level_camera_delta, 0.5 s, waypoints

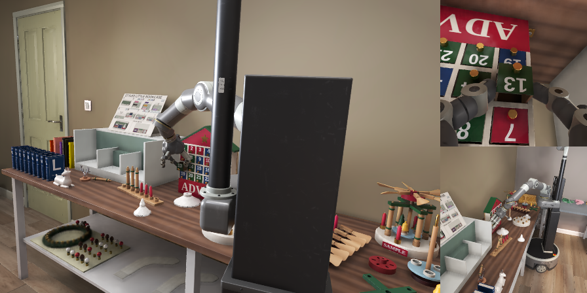R -191 343 1457, 23 81 54, -91 0 41, 37, tips 0 -31 175, 30 96 176, 0 29 178, -30 95 177. Base. Camera 517, 1 16 99, 100 -5 0

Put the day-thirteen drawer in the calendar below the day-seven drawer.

R500500500500500500504t500497500i500500500m500503500r500500500 B500500500
